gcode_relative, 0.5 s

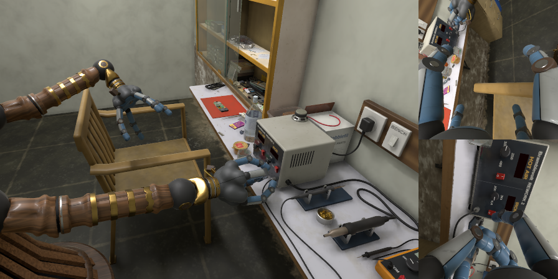R 847 -109 71, 98 13 -13, 18 -54 82, 0, tips 0 35 115, 24 0 179, 0 -7 139, -25 0 179. L 529 286 92, 49 -61 -62, -80 -60 -5, 195, tips 0 110 179, 110 0 179, 0 -110 179, -110 0 179. Camera 496 -652 609, 24 80 -55, 96 -29 0

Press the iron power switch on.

T1 G91 G1 X20.9 Y-2.0 Z-1.6 A-2.3 B-3.2 C-3.1 S0.0
T1 M100 (thumb) 0.0 -1.2 -2.5
T2 G91 G1 X-0.7 Y0.6 Z0.1
